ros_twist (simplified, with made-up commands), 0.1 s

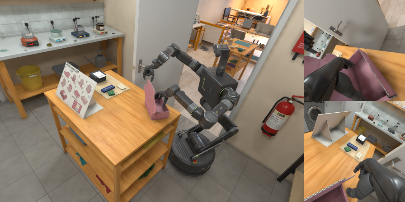R 591 -137 1099, 9 23 -97, 62 -77 -13, 34, tips 15 13 125, 15 79 125, 6 44 74, -10 40 66, -22 39 59. L 512 15 963, 21 -1 -98, -1 100 -1, 96, tips 15 12 123, 21 -103 125, 4 -106 125, -12 -106 122, -28 -103 103. Base. Camera 1000 1013 1807, -30 -74 -60, -95 30 11

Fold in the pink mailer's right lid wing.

right_twist: {linear: {x: 0.028, y: 0.012, z: -0.043}, angular: {x: 0.00, y: 0.00, z: 0.00}}
right_gripper: {position: 0.030}
right_thumb: {thumb_x: 0.000, thumb_y: 0.009, thumb_z: 0.000}
right_index: {index_x: 0.000, index_y: 0.000, index_z: 0.000}
right_middle: {middle_x: 0.000, middle_y: 0.000, middle_z: 0.000}
right_ring: {ring_x: 0.000, ring_y: 0.000, ring_z: 0.000}
right_little: {little_x: 0.000, little_y: 0.000, little_z: 0.000}
left_twist: {linear: {x: -0.002, y: -0.027, z: -0.020}, angular: {x: -0.02, y: -0.08, z: 0.04}}
left_gripper: {position: 0.096}
left_thumb: {thumb_x: 0.000, thumb_y: 0.000, thumb_z: 0.000}
left_index: {index_x: 0.000, index_y: 0.000, index_z: 0.000}
left_middle: {middle_x: 0.000, middle_y: 0.000, middle_z: 0.000}
left_ring: {ring_x: 0.000, ring_y: 0.000, ring_z: 0.000}
left_little: {little_x: 0.000, little_y: 0.000, little_z: 0.000}
cmd_vel: {linear: {x: 0.000, y: 0.000}, angular: {z: 0.00}}
